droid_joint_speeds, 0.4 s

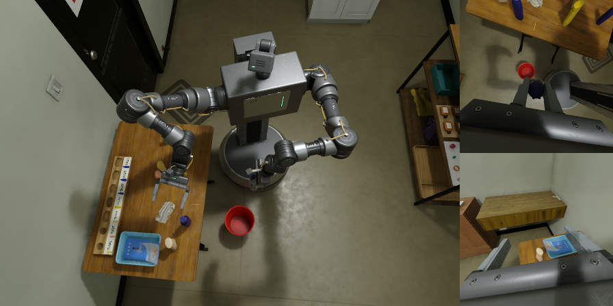R joints -18 132 14 142 -68 -50 3, 489 -512 1132, 80 -47 -37, -42 -88 21, 110. L joints 102 -2 -84 94 -69 14 -90, 435 -135 1025, -8 -42 -91, -98 20 0, 28. Torso joints 686. Base. Camera 817 -250 2344, -37 3 -93, 20 98 -5

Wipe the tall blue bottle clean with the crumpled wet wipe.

[0.00, 0.00, 0.00, 0.00, 0.00, 0.00, 0.00, 0.00, 0.00, 0.00, 0.00, 0.00, 0.00, 0.00, 0.00, 0.86, 0.000, 0.044, -0.005, -0.581]
